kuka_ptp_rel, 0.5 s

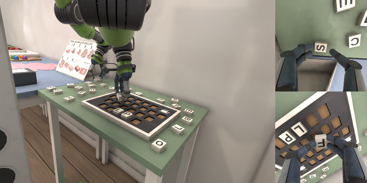R joints -49 -8 96 -13 -112 -23, 296 1 76, 11 18 -98, 31 93 21, 25, tips 0 -21 145, 12 21 146, -12 21 146. L joints 26 17 58 -16 -111 -21, 431 433 42, 1 5 -100, -99 -10 -2, 44, tips 0 31 145, 12 -30 147, -12 -30 147. Torso joints 796. Base. Camera -89 -453 296, 69 65 -32, 71 -70 9

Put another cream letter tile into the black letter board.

R: PTP_REL {A1 2.81, A2 -4.15, A3 -0.09, A4 -8.98, A5 11.46, A6 -16.82}
R: GRIP(10.4)
L: PTP_REL {A1 0.01, A2 0.03, A3 -0.05, A4 0.00, A5 0.02, A6 -0.01}
L: GRIP(44.4)
